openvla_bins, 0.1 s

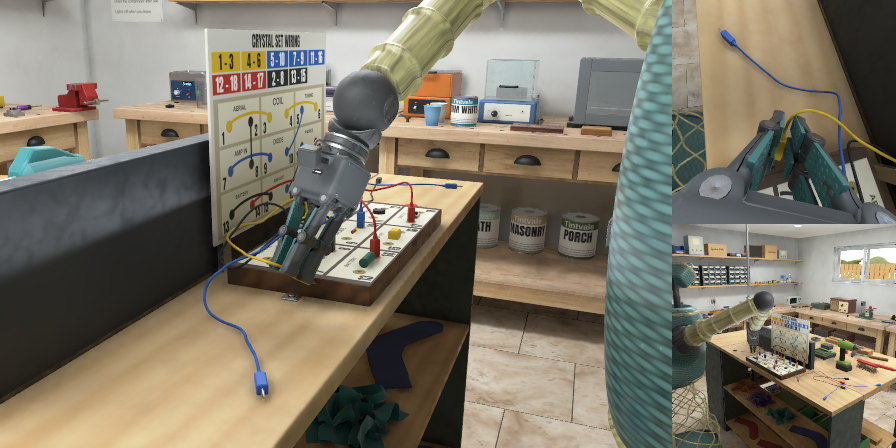R -53 51 831, -40 91 -11, -67 -21 72, 11. Base. Camera 1219, 2 -96 -27

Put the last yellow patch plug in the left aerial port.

130 128 130 129 128 127 19 128 128 128
